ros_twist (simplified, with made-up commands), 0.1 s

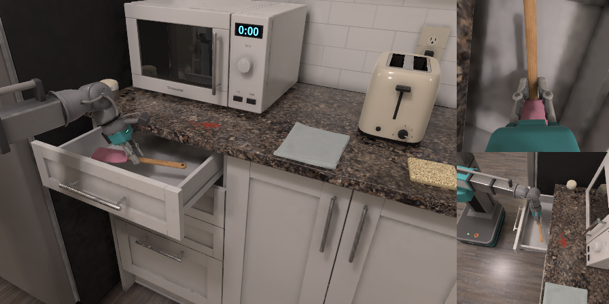R 217 744 844, 37 24 -90, 29 -95 -13, 15. Camera 785 131 1318, -37 79 -49, 89 45 3

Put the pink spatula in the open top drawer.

twist: {linear: {x: -0.004, y: -0.004, z: -0.100}, angular: {x: 0.00, y: 0.00, z: 0.00}}
gripper: {position: 0.000}
